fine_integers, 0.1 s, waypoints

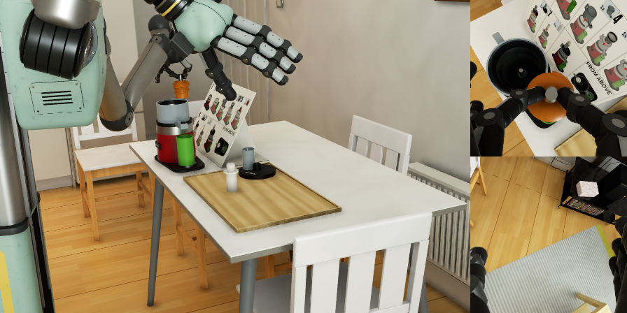R 393 -461 528, 67 2 -74, 44 -81 38, 126, tips 0 -75 145, 23 74 147, 0 74 147, -23 74 147. L 346 789 342, 24 56 -79, 92 -40 0, 10, tips 0 17 144, 23 -78 145, 0 -11 146, -23 -79 145. Base. Camera 238 -1326 680, 13 95 -30, 99 -15 -5
39311,-46137,52795,26217,8491,10135,12610,0,-7529,14510,2303,7364,14674,0,7364,14674,-2303,7364,14674,34555,78886,34200,-22389,-14627,-7628,999,0,1713,14443,2303,-7772,14468,0,-1056,14586,-2303,-7854,14517,0,0,0

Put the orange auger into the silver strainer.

39328,-46180,52833,26213,8481,10152,12610,0,-7528,14510,2303,7360,14675,0,7360,14675,-2303,7360,14675,32518,84358,33656,-22434,-14481,-7665,0,0,261,13855,2303,-7780,14461,0,1114,13468,-2303,-7817,14534,8,-19,-11
